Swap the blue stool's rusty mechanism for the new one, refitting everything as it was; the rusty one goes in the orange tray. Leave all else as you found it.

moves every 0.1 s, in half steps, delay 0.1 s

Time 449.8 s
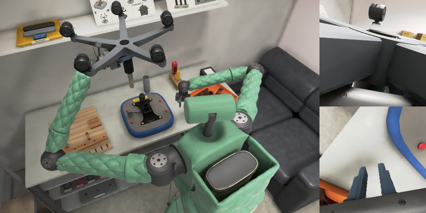C547 R540831547500600500402500518022e665749549 L466654480589494546546500411049e365747386

B439473478
B441474478
B443475479
B447476481
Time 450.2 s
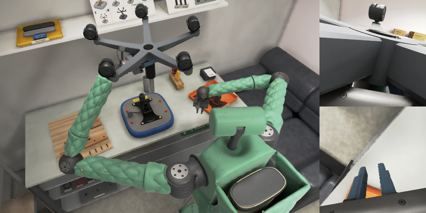C547 R573831531500600500403500525022e696749525 L495654469591493540540500408049e388748381

B453479483
B461483486
B470487489
B481491493
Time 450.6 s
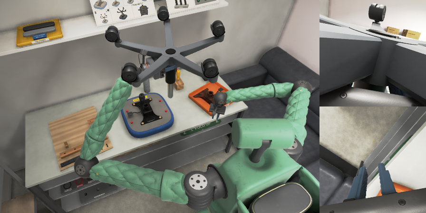C547 R599831517499600500404499530022e721749505 L518654459593494535535500406049e406748377

B492496497
hold
hold
hold
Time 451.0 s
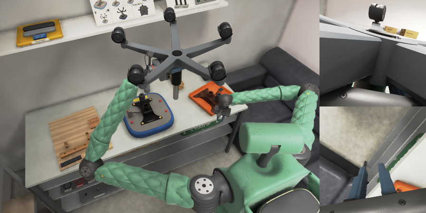C547 R604832514500600500405500531022e727749500 L522654457594493534534500406049e411748376

hold
R508492492
hold
hold
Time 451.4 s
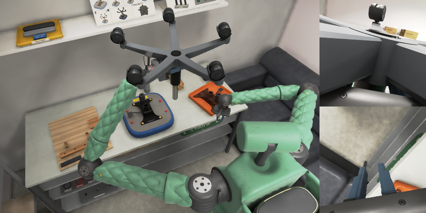C547 R604831513500600500405500531022e728749499 L522654456594493534534500406049e411747375

hold
hold
hold
R504498496 L506490494
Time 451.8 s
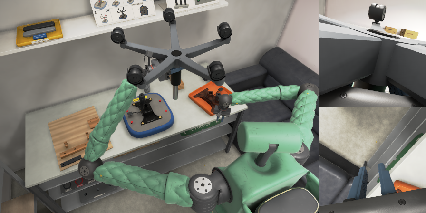C547 R604832514500600500405500531022e727749500 L522654457594493534534500406049e411748375

R504504496e490512506 L508496492e505510514
R504512496e490520506 L506504494e505518516
R502520498e488528507 L504510498e505526518
R500524500e490532506 L502514500e505530516
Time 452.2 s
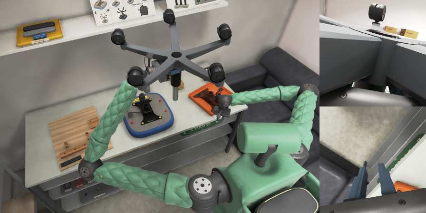C547 R604833513500600500405500531022e728751499 L522656456594494534534500406049e411750375

R500532500e488536507 L504522500e503534512
R502540498e490542506 L504530496e503540512
R502542498e490546506 L504534496e503544512
R502546498e490550506 L504538496e502550510
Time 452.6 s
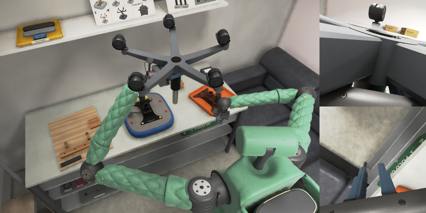C547 R604841514500600500405500531022e727758500 L522663457594493534534500406049e411757375

R502546498e490550506 L506536496e503548512
R502546498e490552506 L504536496e505550514
R502538498e492546504 L504528498e503544516
R502536498e492542504 L504526498e503540516
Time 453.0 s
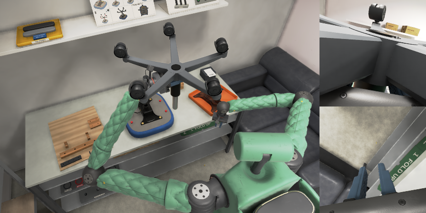C547 R604851514500600500405500531022e727768500 L522674456594493534534500406049e411767374

R502536500e492542506 L504526496e505540514
R502536498e490544506 L504528496e505542514
R502532498e492540504 L504524498e503536514
R502536498e490542506 L504528498e503540514
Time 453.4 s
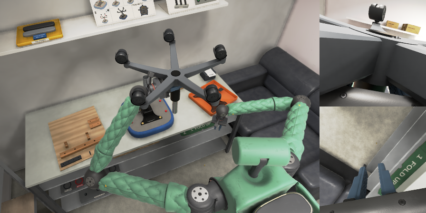C547 R604860514500600500405500531022e727776500 L522682457594493534534500406049e411776375

R502540498e490546506 L504530498e505544514
R502536498e490544504 L504526498e503540514
R502530500e492538504 L504520496e503534514
R502536500e492542506 L504526496e503540514
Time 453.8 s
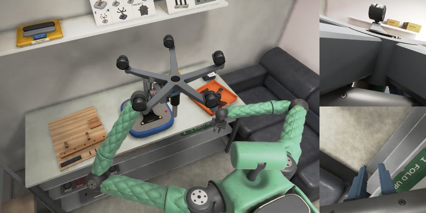C547 R604868513500600500405500531022e727785500 L522691457594493534534500406049e411784375

R502538498e492546504 L504528498e503542514
R502538498e492544504 L504528498e503542512
R502528498e492536504 L504520496e503534514
R502534498e490540506 L504526496e503538514
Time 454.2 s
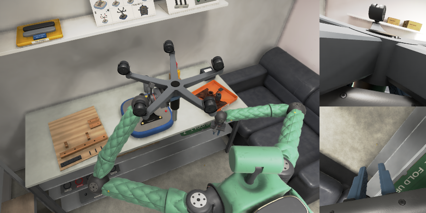C547 R604877514500600500405500531022e727793500 L522699457594493534534500406049e411792375

R502540498e490548506 L504532498e503546514
R502546498e490552504 L504536498e503550512
R502540498e492546504 L504530498e503542512
R502538500e492544504 L504528498e503542514
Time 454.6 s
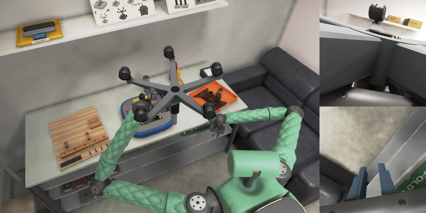C547 R604885513500600500405500531022e727802500 L522708457594493534534500406049e411802375

R502538500e492546504 L504528496e503542514
R502540498e490548506 L504530498e503544512
R500542498e490548506 L504534498e503546512
R500542498e492550504 L502534498e503548512
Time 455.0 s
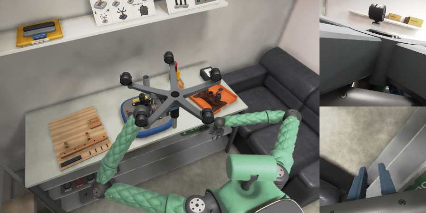C547 R604894514500600500405500531022e727811500 L522717456594493534534500406049e411810375

R502538498e492546504 L502530498e503542512
R502538498e492544504 L504528496e503540512
R502542500e492548504 L504532496e503544512
R502542500e492550504 L504532498e503546512
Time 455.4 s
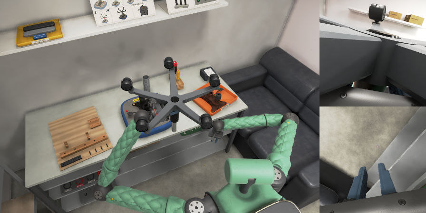C547 R604904513500600500405500531022e727820500 L522727456594493534534500406049e411820375

R502540498e492548504 L504532500e503546512
R502540498e492546504 L504530498e503544512
R502542498e492548504 L504532496e503546512
R500542500e492548504 L502532496e503546512
